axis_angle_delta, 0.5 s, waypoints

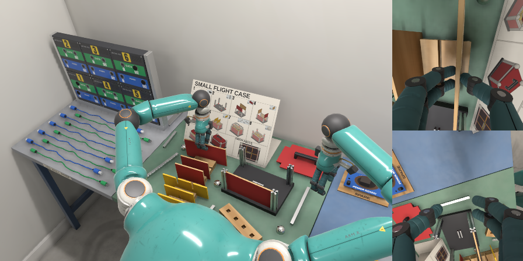R 427 -251 248, 0 0 -100, -97 26 0, 45, tips 0 -32 145, 12 30 147, -12 30 147. L 545 277 100, -9 0 -100, 99 7 -9, 4, tips 0 12 146, 12 -10 147, -12 -10 147. Base. Camera -337 -371 1124, 60 47 -65, 52 -84 -12

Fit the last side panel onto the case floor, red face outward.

right thumb: 0.0 0.0 0.0; index: 0.0 0.0 0.0; middle: 0.0 0.0 0.0
left position: 0.0 0.0 0.7; gripper: 0.0; thumb: 0.0 -2.7 -1.6; index: 0.0 2.1 -1.1; middle: 0.0 2.1 -1.1
